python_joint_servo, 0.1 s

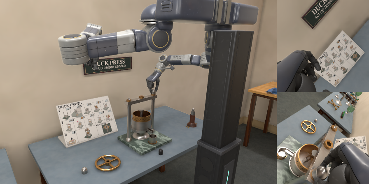R joints 46 61 -82 64 97 -75 -81, 512 -192 335, 0 -1 -100, -3 100 -1, 13, tips 15 27 124, 15 66 125, 6 44 68, -10 41 61, -21 41 55. L joints 69 83 -81 106 74 -65 20, 503 257 527, 0 0 -100, -95 30 0, 29, tips 16 -17 107, 16 -77 108, 6 -44 74, -9 -40 66, -21 -39 60. Torso joints 835. Base. Camera -518 770 740, 75 -60 -28, -62 -78 2
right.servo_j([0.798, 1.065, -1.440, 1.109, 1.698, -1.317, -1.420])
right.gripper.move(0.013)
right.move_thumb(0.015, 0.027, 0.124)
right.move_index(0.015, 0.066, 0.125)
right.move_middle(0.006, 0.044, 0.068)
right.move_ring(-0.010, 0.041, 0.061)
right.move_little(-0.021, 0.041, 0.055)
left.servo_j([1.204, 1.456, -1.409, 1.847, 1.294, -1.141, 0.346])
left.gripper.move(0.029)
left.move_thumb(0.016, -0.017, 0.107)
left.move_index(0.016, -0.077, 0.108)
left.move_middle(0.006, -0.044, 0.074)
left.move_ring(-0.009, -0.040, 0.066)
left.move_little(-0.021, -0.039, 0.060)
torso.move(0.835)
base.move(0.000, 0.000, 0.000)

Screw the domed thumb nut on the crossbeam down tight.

right.servo_j([0.975, 1.000, -1.511, 1.352, 1.508, -1.068, -0.942])
right.gripper.move(0.000)
right.move_thumb(0.017, 0.046, 0.118)
right.move_index(0.018, 0.046, 0.119)
right.move_middle(0.006, 0.044, 0.066)
right.move_ring(-0.010, 0.041, 0.059)
right.move_little(-0.021, 0.040, 0.053)
left.servo_j([1.203, 1.456, -1.410, 1.847, 1.291, -1.140, 0.347])
left.move_middle(0.006, -0.044, 0.073)
base.move(0.000, 0.000, -0.001)
